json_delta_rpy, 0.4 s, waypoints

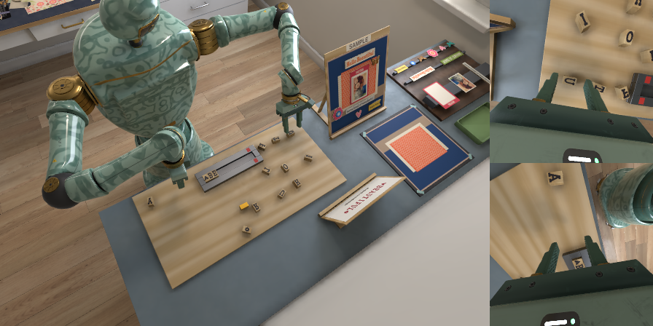R 460 -111 106, -1 -7 -100, -97 24 0, 50. L 522 363 68, 38 -6 -92, -15 -99 1, 50. Base. Camera 870 -184 913, -35 31 -88, 62 79 3

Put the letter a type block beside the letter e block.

{"right": {"position": {"x": -24.6, "y": -117.9, "z": -18.7}, "rotation": {"roll": 19.3, "pitch": -4.3, "yaw": -7.4}}, "left": {"position": {"x": 0.0, "y": 0.1, "z": 0.0}, "rotation": {"roll": 0.1, "pitch": 0.0, "yaw": 0.0}}, "base": {"forward": 0.1, "left": 0.0, "turn_left": 0.0}}
